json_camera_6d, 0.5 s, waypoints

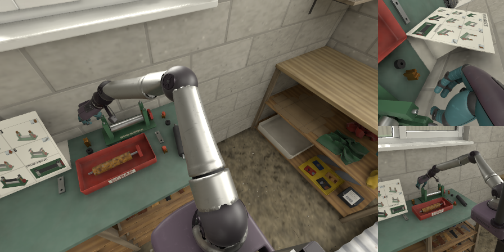R -451 -31 854, -24 24 94, -88 37 -32, 24, tips 15 27 124, 24 67 125, 7 66 125, -10 40 66, -21 39 60. Base. Camera 804, 0 -63 -78
{"arm": {"position": [-0.451, -0.031, 0.854], "rotation": [0.421, 0.898, -0.127, -0.875, 0.365, -0.317], "gripper": 0.024, "thumb": [0.015, 0.027, 0.124], "index": [0.024, 0.067, 0.125], "middle": [0.007, 0.066, 0.125], "ring": [-0.010, 0.040, 0.066], "little": [-0.021, 0.039, 0.060]}, "base": [0.000, 0.000, 0.000]}

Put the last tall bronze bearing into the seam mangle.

{"arm": {"position": [-0.526, 0.037, 0.872], "rotation": [0.419, 0.900, -0.122, -0.871, 0.361, -0.333], "gripper": 0.024, "thumb": [0.015, 0.027, 0.124], "index": [0.024, 0.067, 0.125], "middle": [0.007, 0.066, 0.125], "ring": [-0.010, 0.040, 0.066], "little": [-0.021, 0.039, 0.059]}, "base": [0.000, 0.000, 0.000]}
